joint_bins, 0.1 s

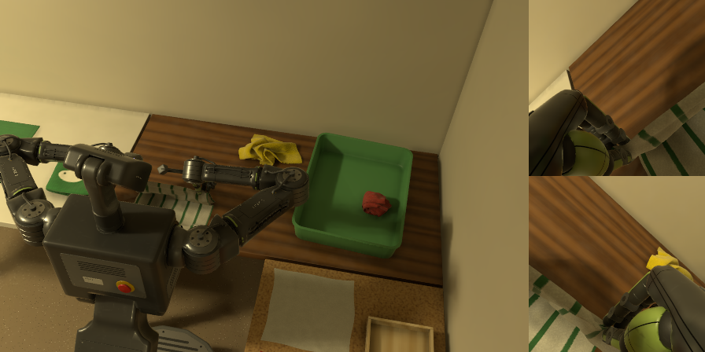R joints 92 41 -97 129 49 -82 89, 429 -96 892, 1 1 -100, 100 7 1, 0, tips 14 36 125, 21 50 126, 4 52 126, -12 47 122, -28 49 110. L joints 87 46 -92 130 50 -82 82, 427 121 890, -1 0 -100, -100 9 1, 0, tips 16 -39 125, 22 -52 126, 4 -51 126, -13 -47 121, -28 -49 109. Torso joints 350. Base. Camera -746 -498 2248, 68 11 -72, 18 -98 2

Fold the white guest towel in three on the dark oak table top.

124 129 127 136 124 124 135 0 128 128 128 128 128 128 128 128 128 128 128 128 128 128 128 125 127 127 135 127 122 133 1 128 128 128 128 128 128 128 128 128 128 128 128 128 128 128 128 128 128 128
